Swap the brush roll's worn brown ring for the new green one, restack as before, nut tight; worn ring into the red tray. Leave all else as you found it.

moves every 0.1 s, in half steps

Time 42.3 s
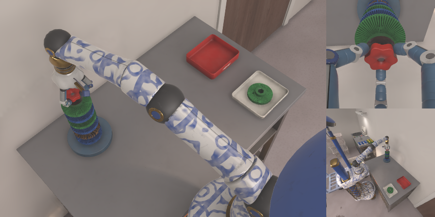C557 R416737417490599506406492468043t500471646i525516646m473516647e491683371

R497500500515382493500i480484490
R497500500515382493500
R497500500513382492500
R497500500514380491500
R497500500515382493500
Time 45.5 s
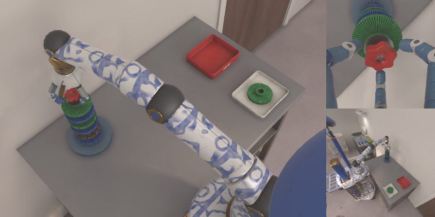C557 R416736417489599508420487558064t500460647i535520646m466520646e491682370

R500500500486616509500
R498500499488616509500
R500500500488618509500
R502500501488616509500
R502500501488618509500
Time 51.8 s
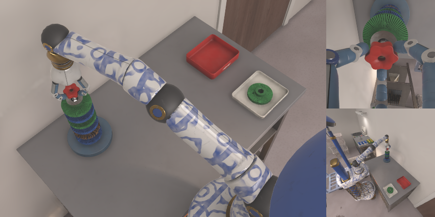C557 R416731417489599507524510403044t500471646i528514646m476516646e491685372

R501496498
hold
hold
R506498495
R518498486t500518493i477489490m521487490
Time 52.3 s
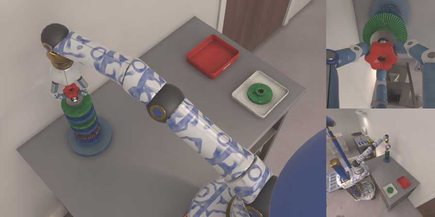C557 R416731417489599507524510403044t500471646i527514646m475516646e492683372

R539498467e568416503
R560498449
R571504438
R573516437
R563542445
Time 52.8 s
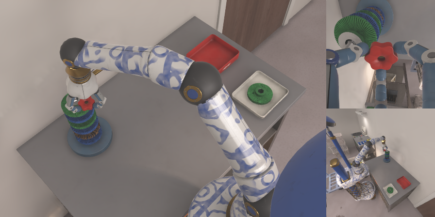C557 R431732404489599508523511403044t500471646i527515646m475515646e513660368

R553566455
R542586464
R535598469
R534604471
R534604471
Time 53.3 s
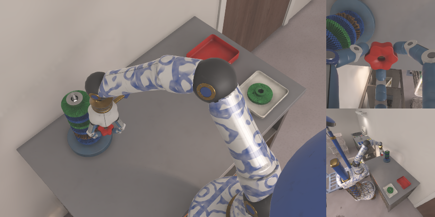C557 R442756395489599508523510403044t500471646i527515646m475515646e517656367

R534602471
R533602472
R529600474
R524596478
R518588486
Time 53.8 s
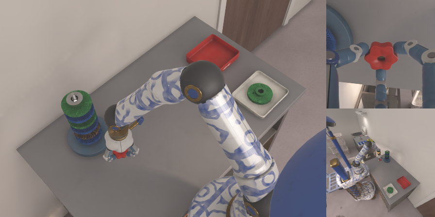C557 R450783388489599508523510403044t500471646i527515646m475515646e511662369

R512580491
R505570496
R501562498
R500548500
R500532500
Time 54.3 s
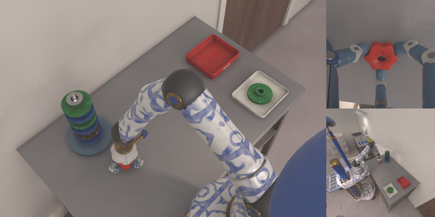C557 R452801387489599507524510403044t500471646i527515646m475515646e502671372

R502516501
R500508500m520487490
hold
hold
Rt500514495i483491494m516491494
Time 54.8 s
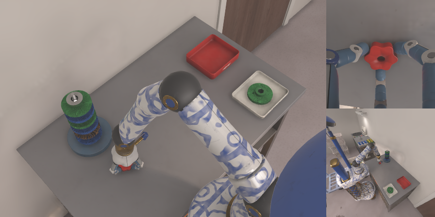C557 R452804387489599508523510403044t500471646i527515646m474515646e500673372

Rt500505499i494497499m506497499
Rt500499500i501500500m500501500
Rt500499500m499501500
Rt500498500i502501500
Rt500498500i502501500m499501500
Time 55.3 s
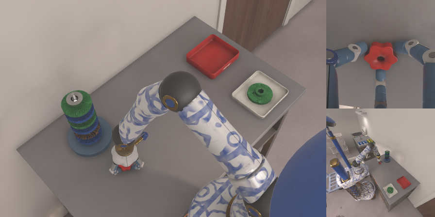C557 R452804387489599508523510403048t500468647i528515646m473516646e500673372

Rt500494500i505503500m495503500
Rt500491500i508505501m492505500
Ri506504501
Ri503503500
Rm498501500
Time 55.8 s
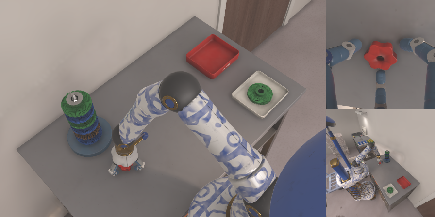C557 R452804387489599508523510403065t500459647i535520647m465520647e500673372

hold
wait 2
R500490500t500495500i505503500m495502500
R500478500t500489500i510505500m490505500
R500454500t500484500i514508500m486508500
R499434502497504500500t500482500i516509500m484509500
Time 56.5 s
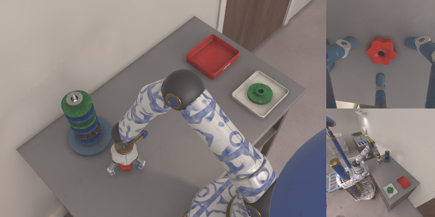C557 R452799387489599508523510403085t500449647i544525646m456525647e503669371

R496420505497518500500t500482500i516509500m484510500
R494414508494534501500t500484500i514508500m486508500
R487412511492552501500
R485410514490568500500
R482410514490578500500
